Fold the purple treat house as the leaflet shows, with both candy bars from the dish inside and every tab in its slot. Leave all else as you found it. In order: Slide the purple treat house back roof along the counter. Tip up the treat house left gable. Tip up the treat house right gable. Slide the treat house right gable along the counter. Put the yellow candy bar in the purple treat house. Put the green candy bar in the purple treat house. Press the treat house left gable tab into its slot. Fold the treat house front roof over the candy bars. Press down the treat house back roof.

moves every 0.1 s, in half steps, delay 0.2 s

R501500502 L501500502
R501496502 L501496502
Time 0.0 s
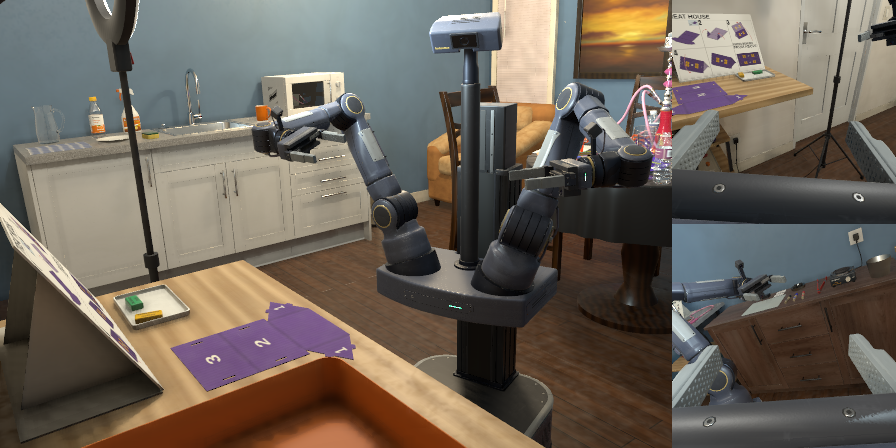C517 R490562614577507436437527427110e502549704 L586573548400507502503506600110e646544621

R501486502e500488500 L501486502e500488500
R500474500e498474501 L500474500e499474498
R500462500e498462501 L502462499e499460498
R501454502e502456499 L502454499e500458500
R501442502e505452496 L501442502e502458503
R501448502e503456498 L501448502e502458503
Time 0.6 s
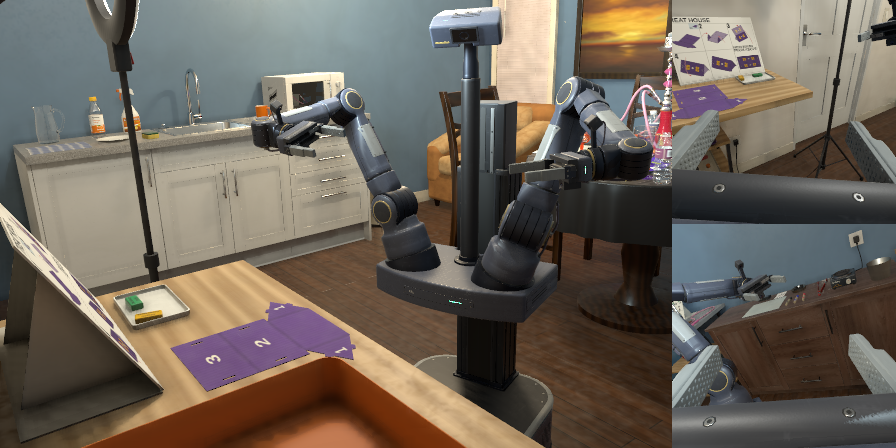C517 R489556614577507436437527427110e502542704 L586567548400507502502506600110e646537621

R503456500e500458500 L501456502e500458500
R501458502e500458500 L501460502e499458498
R500456500e500458500 L501456502e500458500
R500458500e500458500 L501458502e500458500
R501458502e500458500 L500458500e500456500
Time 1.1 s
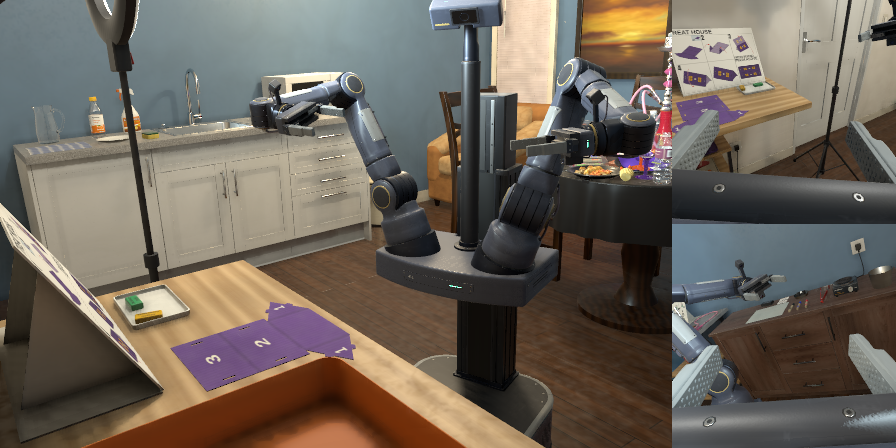C517 R490543614577507436437527427110e502530704 L586554548400507502502506600110e646527622

R501456502e500456500 L500458500e500456500
R501456502e500458500 L501456502e500456500
R502456499e498458501 L501456502e500456500
R501456502e500458500 L501456502e500456500
R501458502e500456500 L500456500e500456500
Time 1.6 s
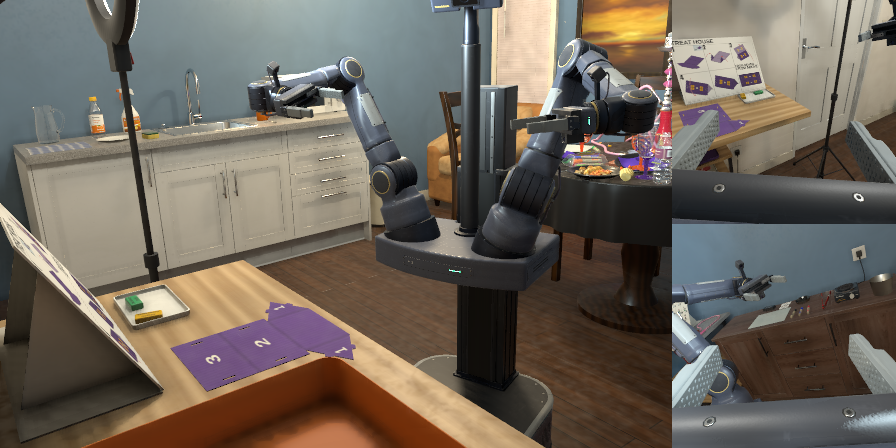C517 R490532614577507436437527427110e502519704 L586543548400507502502506600110e646515622

R501458502e500456500 L501458502e500456500
R500458500e498456501 L501458502e500456500
R501462502e497458502 L501462502e499456498
R501472502e495464504 L500472500e498460494
R501484502e497478502 L500484500e499476496
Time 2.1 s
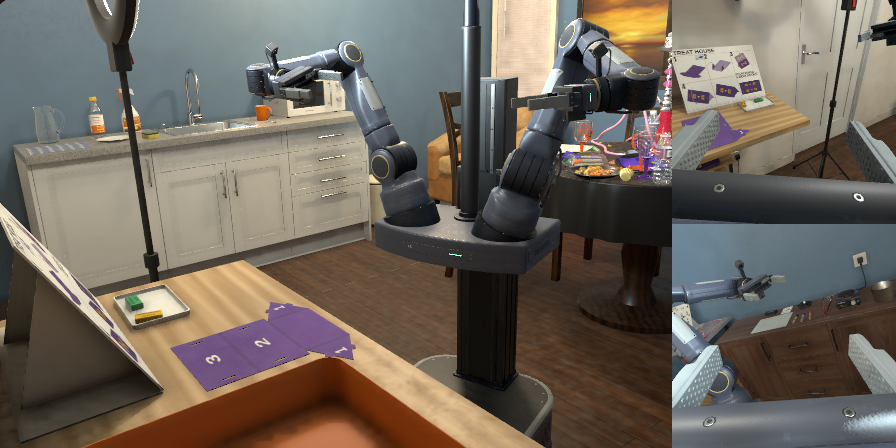C517 R489521614577507436437527427110e502508704 L586532549400507502502506600110e646504622

hold
hold
hold
hold
hold
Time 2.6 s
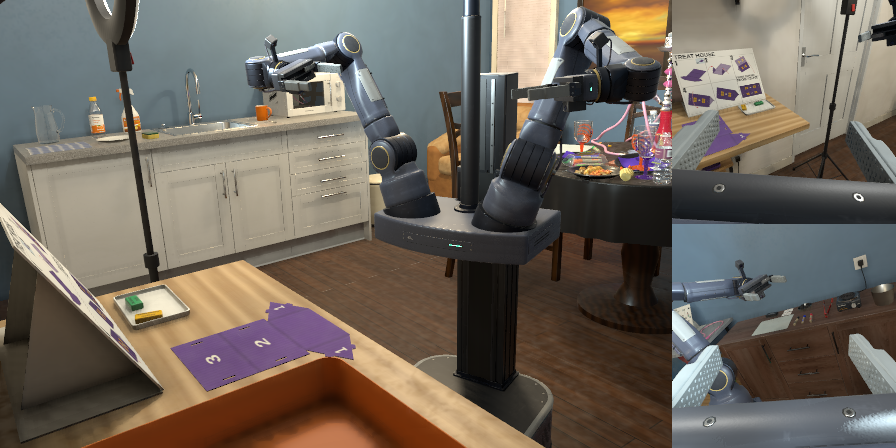C517 R490519614577507436437527427110e502505705 L586530548400507502502506600110e646501621

B502502499
B507508495
L502500499 B513516490
B520524485
B527531481
B533538476
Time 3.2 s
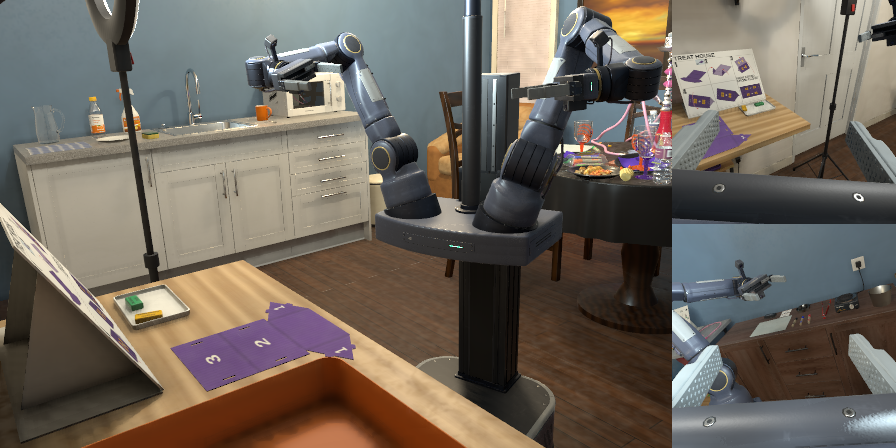C517 R490519611575507435435527429110e505505699 L585529543400507504504506600110e647501612

B537543473
B542548470
B544550469
B546551467
B546552466
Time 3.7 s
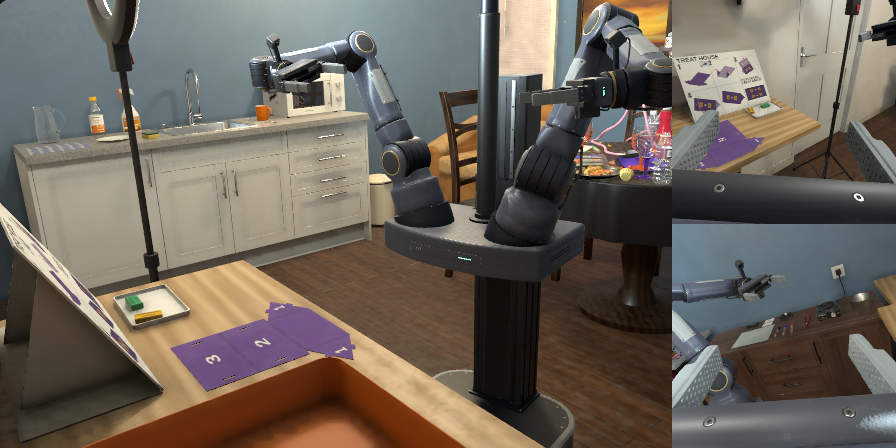C517 R491519592569507428429527435110e514505677 L579530515401507513514506599110e647501576

B546553466
B545552468
B542547470
B538543473
B533538476
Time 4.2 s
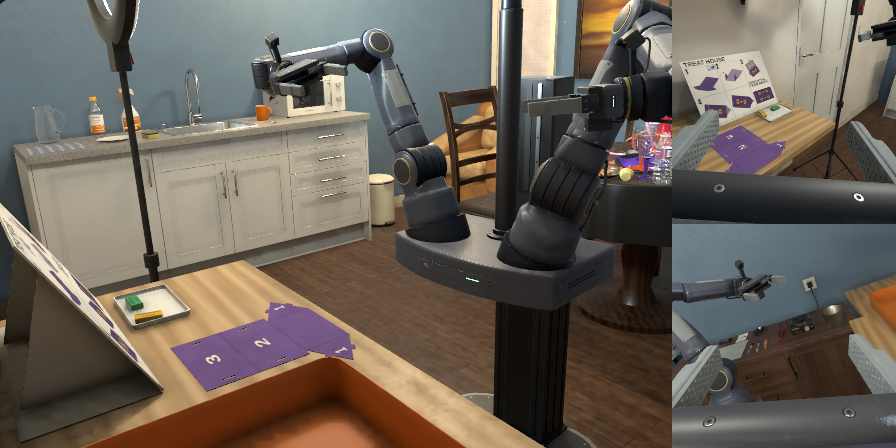C517 R489519567560507420422527444110e522505649 L568530480403507525525506597110e642501534

B528532480
B522525484
B515518488
B508510494
hold
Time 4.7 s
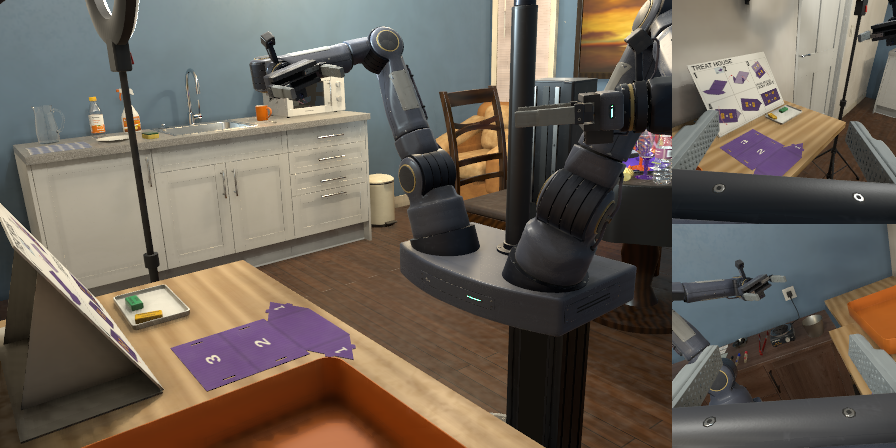C517 R486519552553507416418527450110e526505633 L558530459406507532533506594110e637501510

hold
hold
hold
L502500499
hold
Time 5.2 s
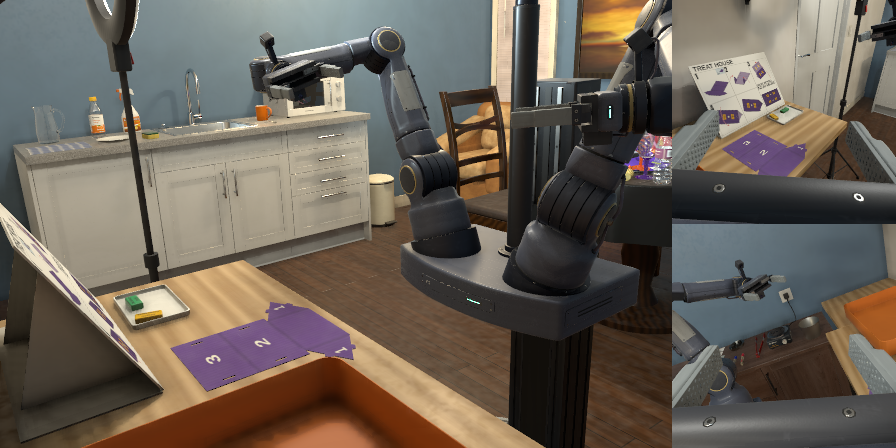C517 R486519551553507415417527451110e525505633 L557530458406507533533506594110e637501509

hold
R484512465503512493491 L464514481503494493500
R466526429507526485482 L425532465505488484500
R455538407509532481500 L401544455508486480500
R456542408510534480478 L401546458506484478497
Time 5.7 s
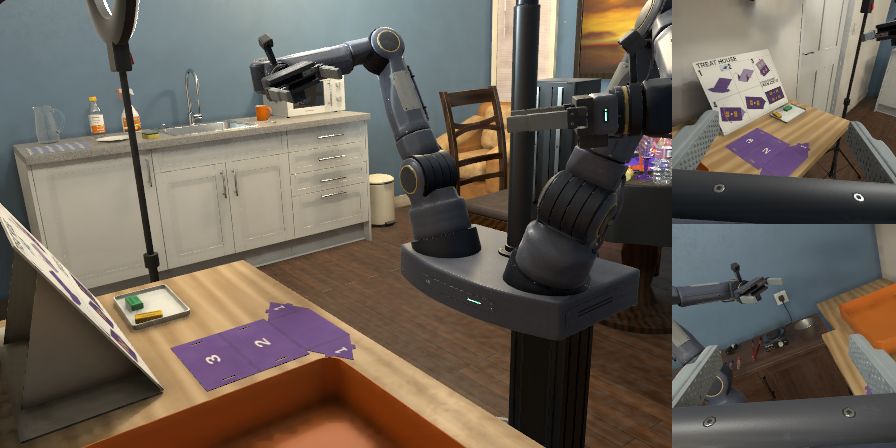C517 R483521544546506412415532458104e524506632 L550533454405511529530502595110e634500505

R461548412513534481500 L400548464506482478500
R466554416516532481491 L399550469506482481500
R472562417518532480500 L397552473506480481500
R478568422519532482491 L399554479504480482496
R489574427520532483500 L400554488503480480500
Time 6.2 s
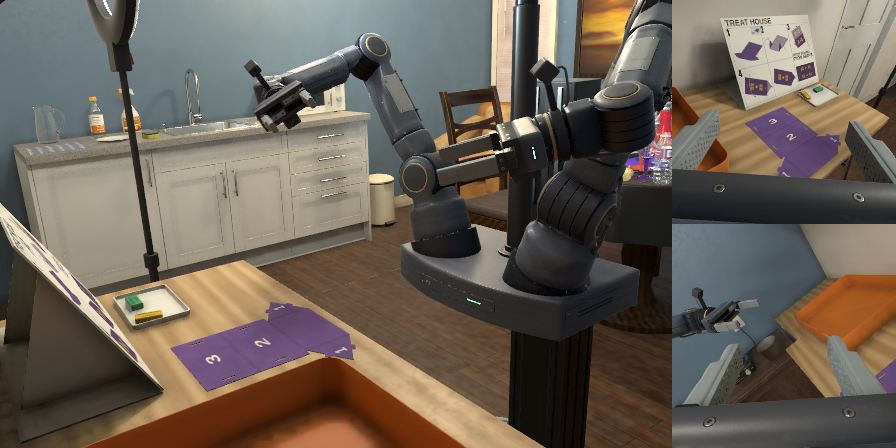C517 R473535521522512403415551487073e514509631 L524546445405527517515492599107e623499492

R496580429524530485491 L401558493503480480500
R503586436525528487500 L403558499503478483500
R512588445526528488491 L404558507501478484500
R522594452527528490500 L404560517501478484500
R528594460530528493491 L410560523499478486497
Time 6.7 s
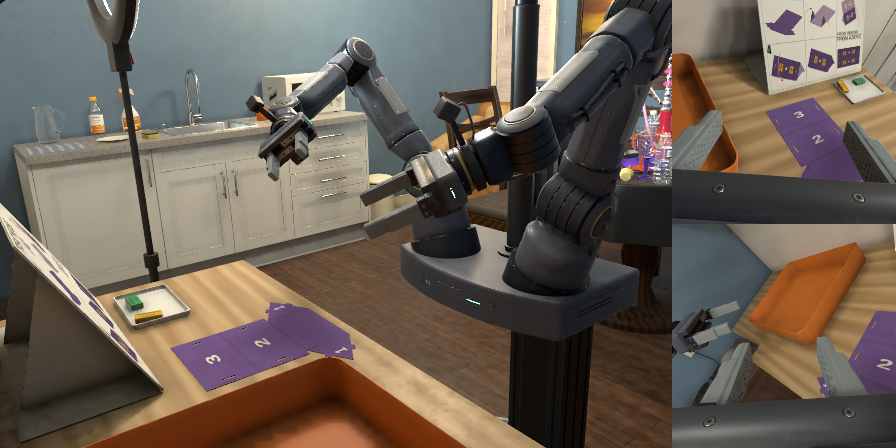C517 R473556503500530405423561519046e505511624 L497561443409542501496488599105e608500481

R532592469530526498500 L418558530501476487500
R536586479528524502491 L424558535501476487500
R540584491529522506500 L427560543499476488500e427526471
R544582500530522511490 L431560552496476488500e429536460
R547576510528522515500 L442558557497474490500
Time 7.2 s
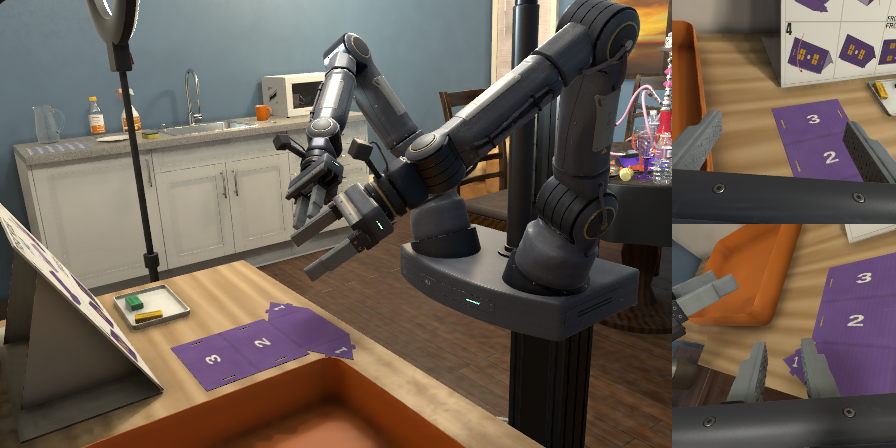C517 R481580495480553418432553550028e504507608 L475577450417553483474489596105e589504475

R548572522528520519491 L451558565497474490496
R545558529526518523500 L460554571496476491500
R545546534524514527491 L469552574494476492500
R543532538521512529500e511498443 L482550574494474495500
R541522540518508532500e515498442 L491546573494476495500
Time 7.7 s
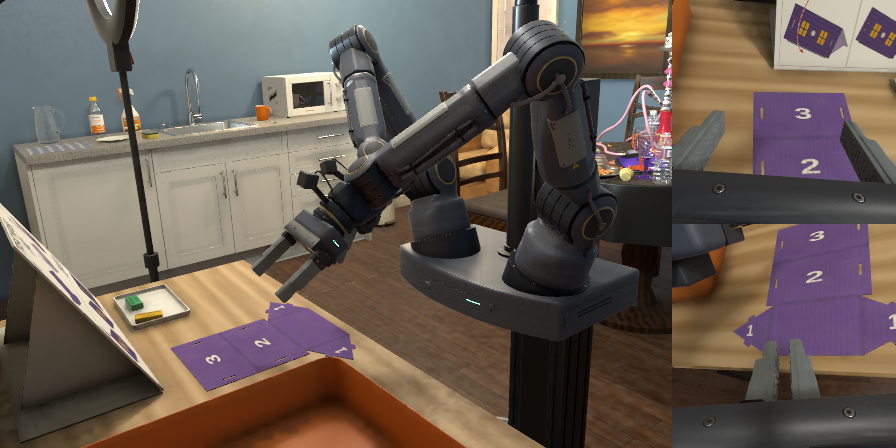C517 R492597500457564437435526571000e507504592 L463592467428560464452496588100e567512474

R543514538513504532500 L497530551495484496500
R541508537512500531500
R529500523507498520500
R514498509
hold
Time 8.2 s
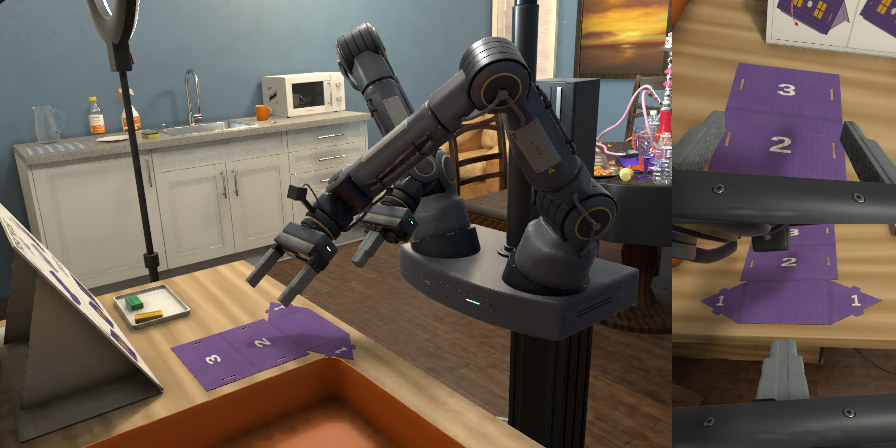C517 R502600509439558445433501575000e511504580 L461599477435560453442500581100e557516481

R501500502
hold
hold
hold
R503498500 L504496502
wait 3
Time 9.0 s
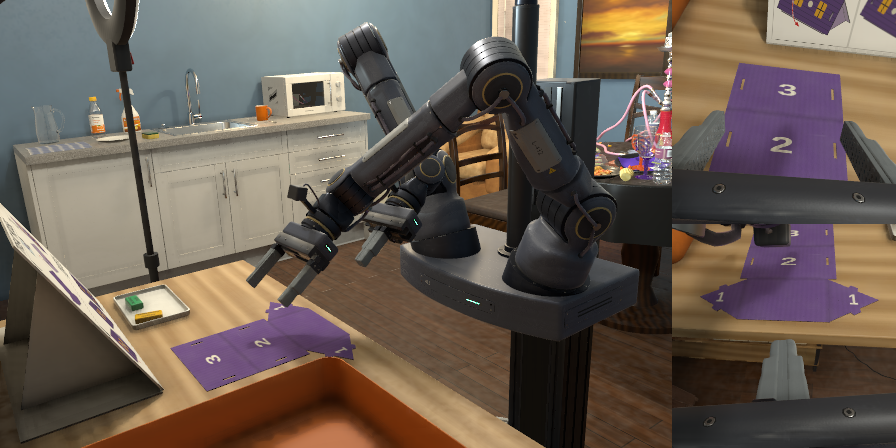C517 R502600510439558445433501575000e511504580 L461599477435560454442500581100e557515481

R509502496 L493514497506500488500
R515504489 L486530491514500478500
R518508484501500502500 L481538487519502472500
R522508482 L482540488521502470500
R524510482 L482540488521502470500
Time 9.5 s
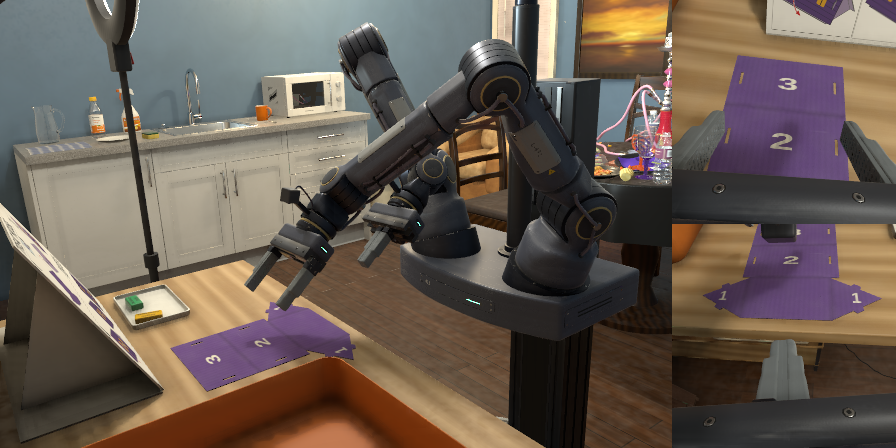C517 R504601508439558445434501575000e511505576 L459603475441569458442501581100e554519478

R525508480 L483540490521502470500
R525510480 L483540490521502470500
R526510478 L484540492521504470500
R526510478 L488536494515504479500
R528510480 L495530496507502490500
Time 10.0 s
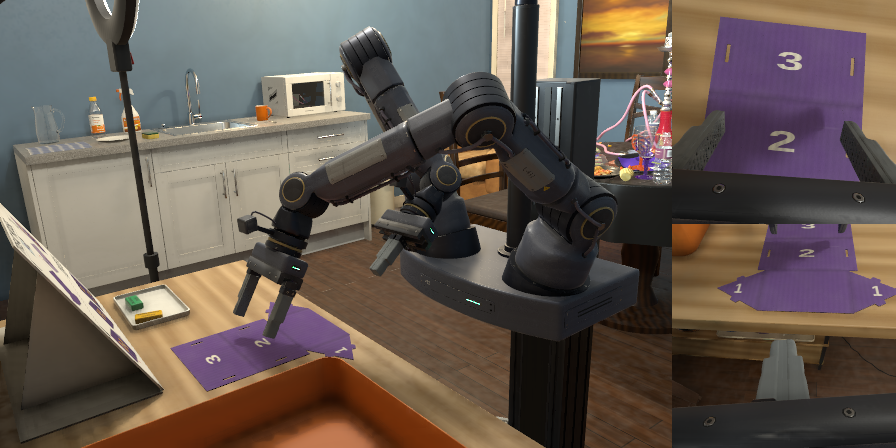C517 R510604503439557446434500575000e513508566 L454614472463589474443501582100e546533471

R528510480 L500524500
R526510481 L504520502
R525510480 L518512512
R525510480 L534510520
R523510481 L545510529
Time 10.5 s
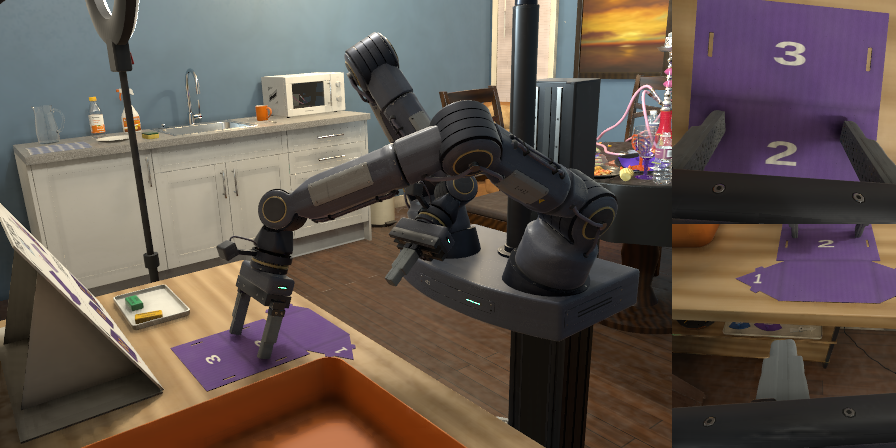C517 R516606497439557446434500575000e515511557 L453620472468592479445500583100e544537470

R523508484 L551510533
R518506484 L553510536
R518506487 L555510535
L552510534502502496500
R504500499 L545510529
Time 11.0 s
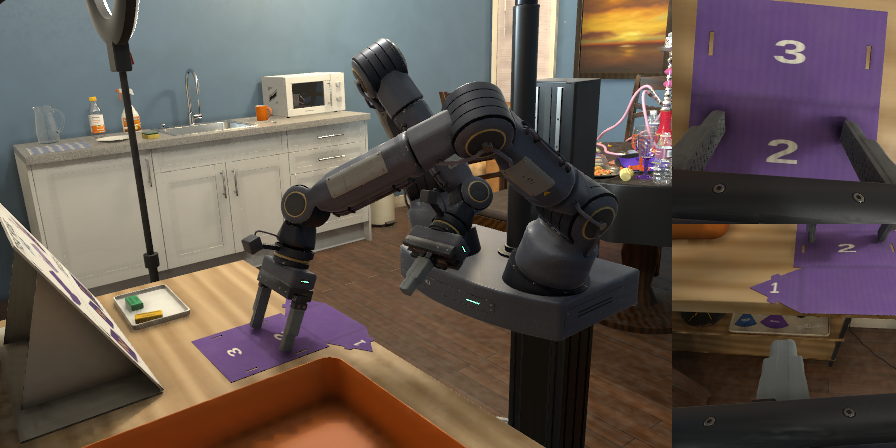C517 R522609492439557446434500575000e518514550 L463620479467592478445500583100e549529470

L528510519
L514510509
hold
hold
hold
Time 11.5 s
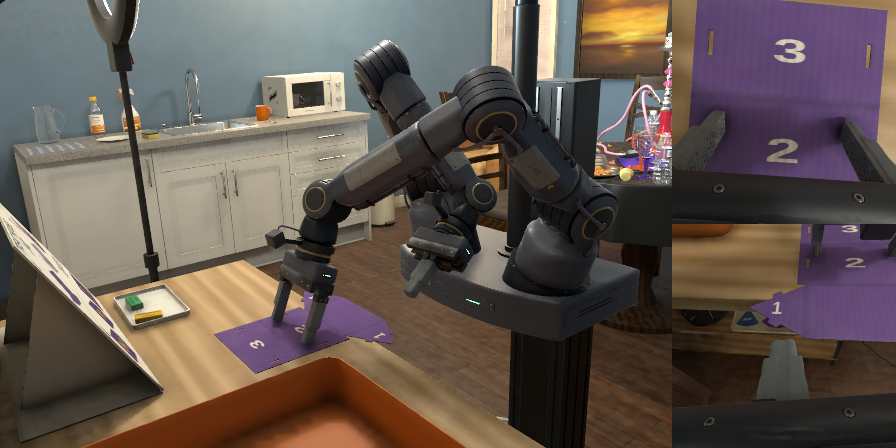C517 R523609492439557446434500575000e519514550 L470620483467592479445500584100e552526471

R499530488
R500560476
R497580465
R490576463
R475550466
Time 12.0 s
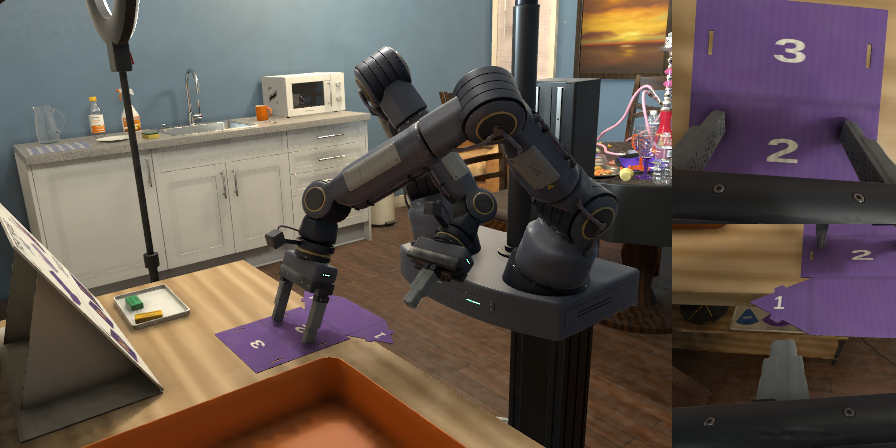C517 R522618488439557446434500575000e519522540 L470620483468592479445500584100e552526471

R462524468
R457504472
R462496475
R482482478
R499468486
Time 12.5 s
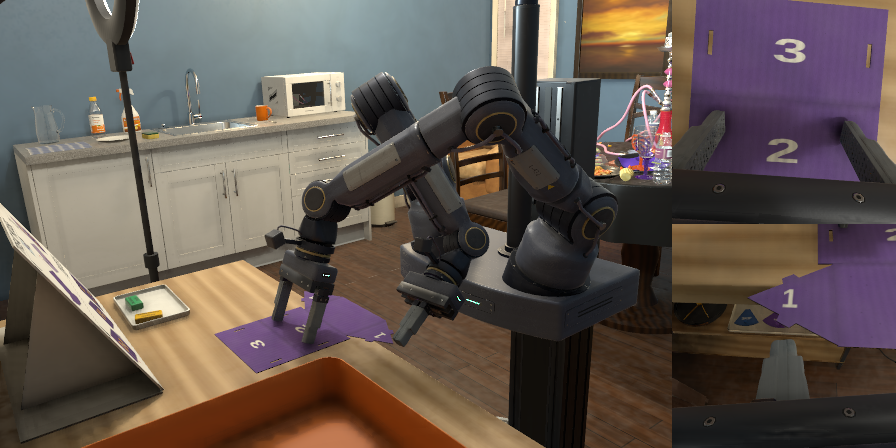C517 R514627479439557446434500575000e515529537 L470620483468592479445500584100e552526471

R504454492
R497444500
R476438515
R458440530
R449458542
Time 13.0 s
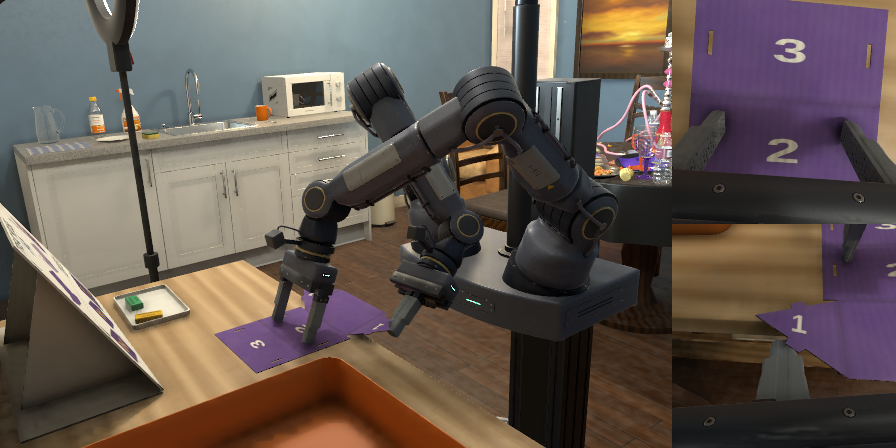C517 R512617476439557446433500575000e514521545 L470620483468592479445500584100e552526471

R450478546
R458502540
R461516535
R471526528
R479528522
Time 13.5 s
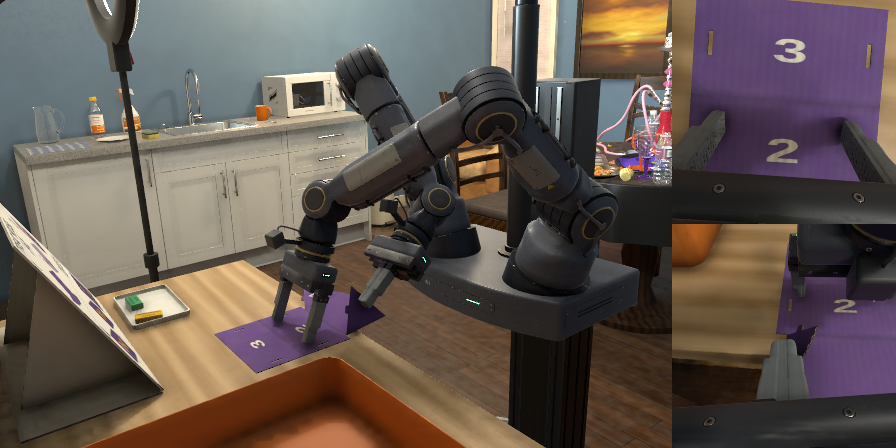C517 R500611486439558446433500575000e507515557 L470620483468592479445500584100e552526471

R487528517
R494524512500500500500
R499512508
hold
R501502502500500500500
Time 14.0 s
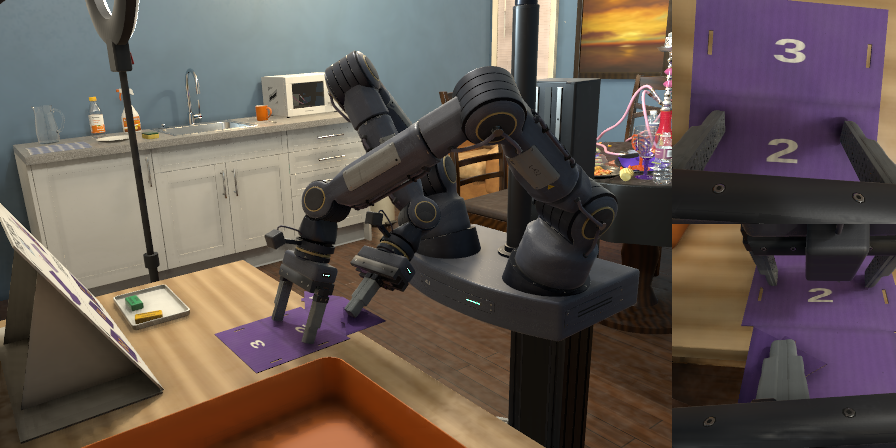C517 R496617491439557445433500575000e504519556 L470620483468592479445500584100e552526471

R502500503
R518496514
R534492527
R544490547
R538492564
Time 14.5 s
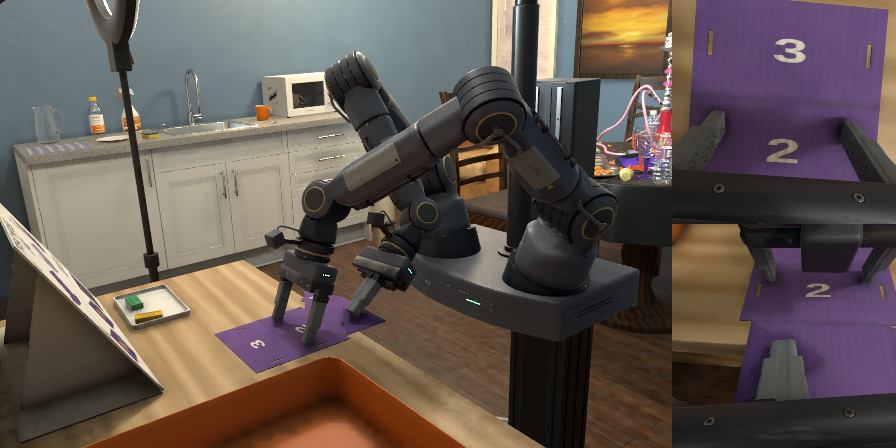C517 R499617494439557445433500574000e505518556 L470620483468592479445500584100e552526471

R522502582500502500500
R505514595500506500500
R475526595500510500500
R456536589500514500500
R445540581500516500500
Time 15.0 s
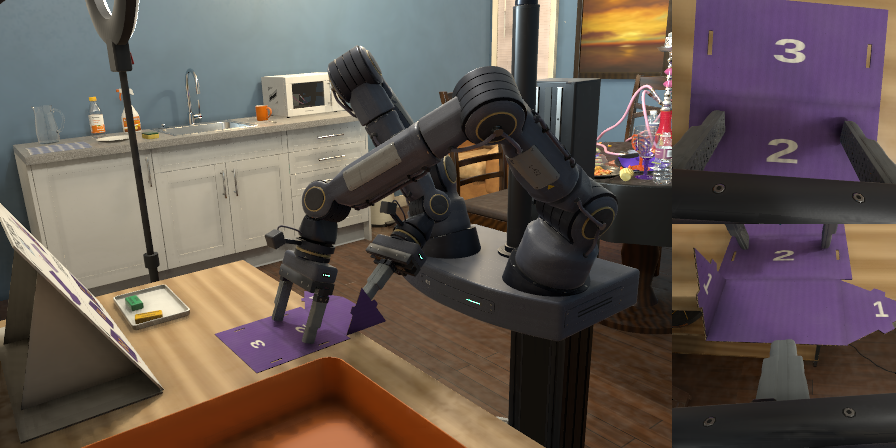C517 R502619515437557447436500577000e504517559 L470620483468592479445500584100e552526471

R445540574500516500500e438546513
R442528542e440536536
R444512504501504502500e460514544
R450502479e484496536
R460496475e497488527
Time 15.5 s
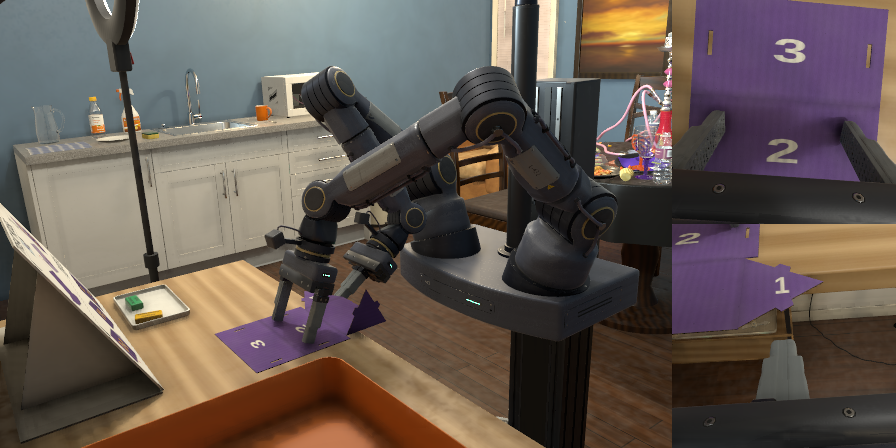C517 R487627527432557454444500583000e490525564 L470620483468593479445500584100e552526471

R472484488
R486468505
R495454506
R499444496
R506438471
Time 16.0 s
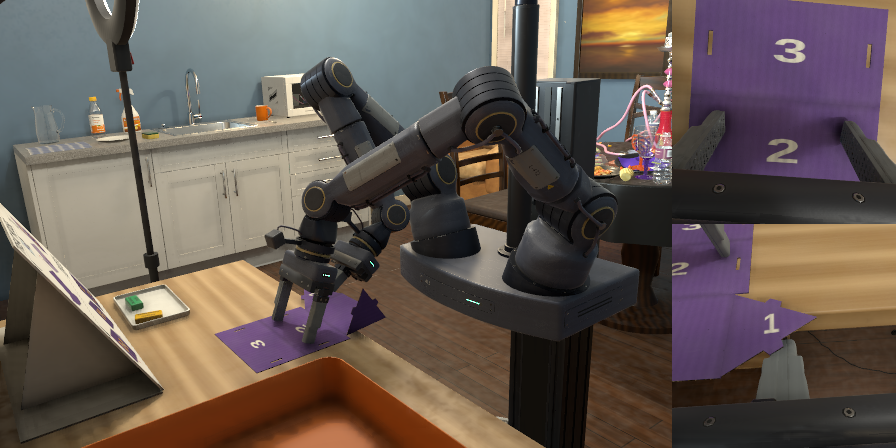C517 R480622525432557454444500583000e493518574 L470620483468592479445500584100e552526471

R514442448
R519460437
R520480436
R519502444
R517514456
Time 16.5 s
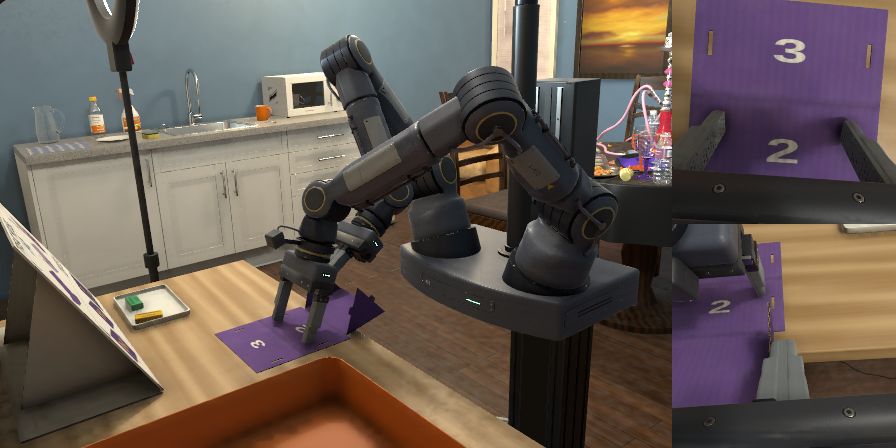C517 R483610513432557454444500583000e502510576 L470620483468592479445500584100e552526471

R514524465
R513528473
R510528483
R507522490
R505514496
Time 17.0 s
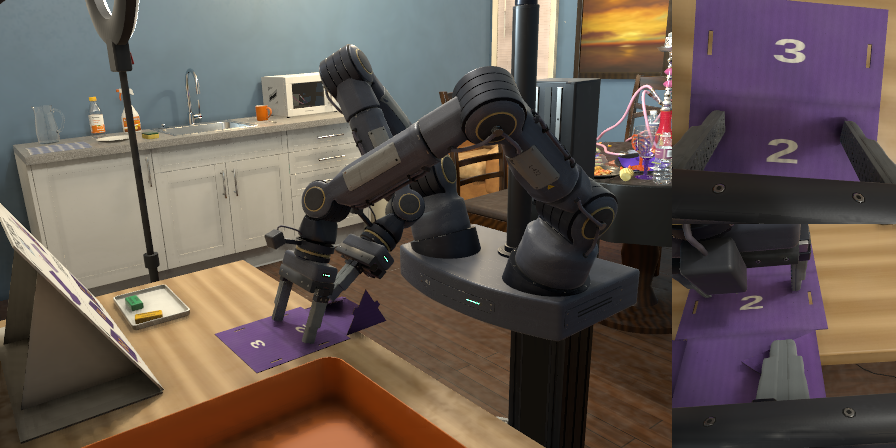C517 R487616504432557454444500583000e501516564 L470620483468593479445500584100e552526471

hold
hold
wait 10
R517494510
R534488523500500497510
R544482537499500498508
